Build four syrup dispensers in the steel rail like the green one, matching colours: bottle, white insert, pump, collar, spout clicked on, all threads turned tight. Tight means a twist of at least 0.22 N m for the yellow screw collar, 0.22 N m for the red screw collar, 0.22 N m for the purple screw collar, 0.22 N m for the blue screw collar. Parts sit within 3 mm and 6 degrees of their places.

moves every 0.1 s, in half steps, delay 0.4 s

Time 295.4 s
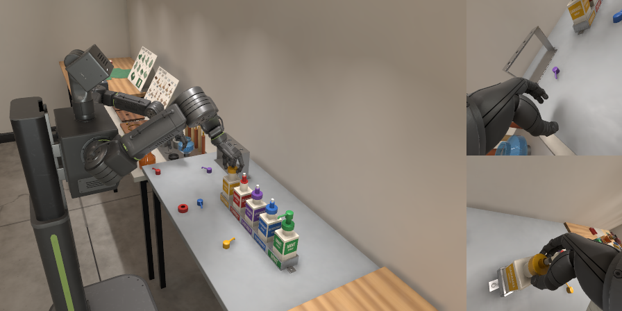C527 R506667550500600500592500461042t512512604i520566606m505566606r492536548l481535543e474585492 L441685629500600500400500505045t512489604i520432605m505432606r492466555l482467550e346630647

R503498497502374499500r500499503l500501502
R500498498502372499500l501500501
R500498498502372499500r500500501
R500498500502376500500e504542458
R502496500504380501500r500500501
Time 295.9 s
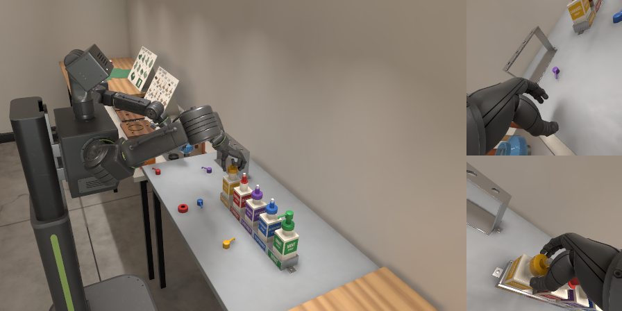C527 R506667550499600499591501542046t512510604i520568606m505568605r492534554l482532549e481598467 L441685629500600500400500505045t512489604i520432605m505432606r492466555l482467550e346630647

R502498500504380501500
R500498500504378501500e524574522
R498498500504374501500
R496498501504372501500
R496498501504386501500e519538583
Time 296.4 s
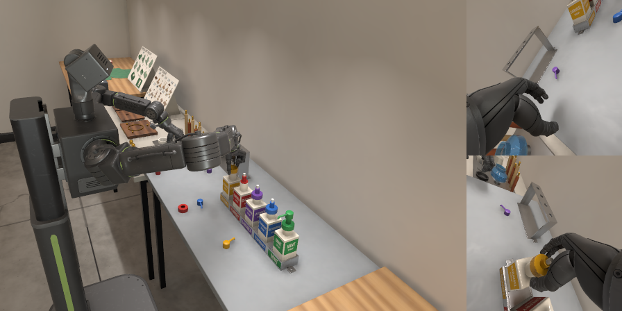C527 R506667550500600498522502598046t512510604i520568606m505568605r492534555l483532550e483609458 L441685629500600500400500505045t512489604i520432605m505432606r492466555l482467550e346630647

R496498501502404500500
R496500499500420500500e504486579
R496500499500434500500e495448581
R499498498500458498500
R500496498500480498500e494462535
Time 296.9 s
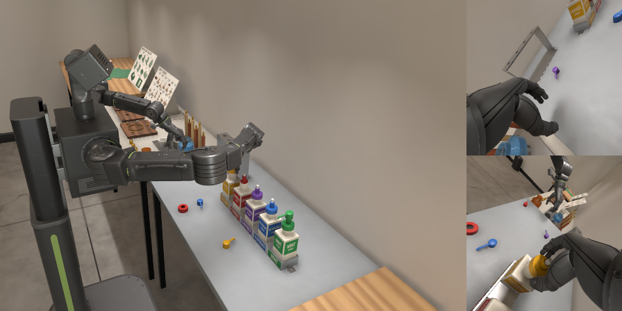C527 R506667551500600500438500578046t512510604i520568606m505568605r492534555l483532550e487619471 L441685629500600500400500505045t512489604i520432605m505432606r492466555l482467550e346630647

hold
hold
hold
hold
R501498496
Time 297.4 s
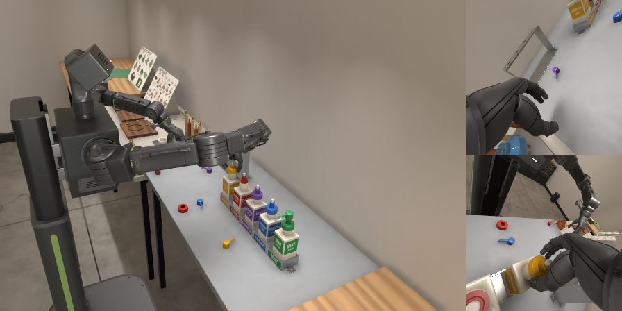C527 R506667551500600501414499551046t512510604i520568606m505568605r492534555l483532550e487612481 L441685629500600500400500505045t512489604i520432605m505432606r492466555l482467550e346630647

Rt500503500i500497500m500498500
R501498496500502500500t500505500i500495500m500495500
Rt500505500
Rt500505500i500494500m500495500
Rt500504500i500494500m500496500
Rt500499500i500494500m500496500
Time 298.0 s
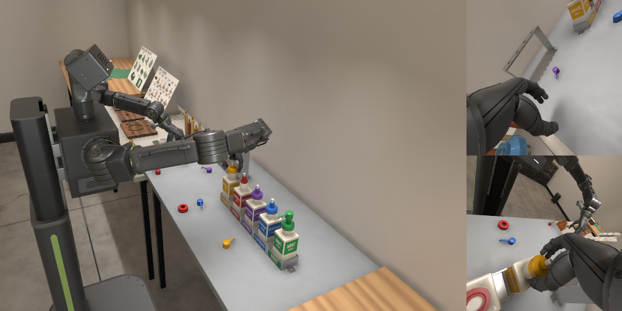C527 R506667551500600500414500551042t513512604i520566606m505567605r492534555l483532550e487611481 L441685629500600500400500505045t512489604i520432605m505432606r492466555l482467550e346630647

R499498498500510500500t500500499i500498500m500501500
R500500498498546500500t500507499i500497499m500498500r500500499
R503500497498588500500t501514498i499495499m500496499r500500497l500501498e496494423
R503500497500618498500t502517497i499493498m500493498l500500498
R501498494502628499500t502515497i499492498e482478401
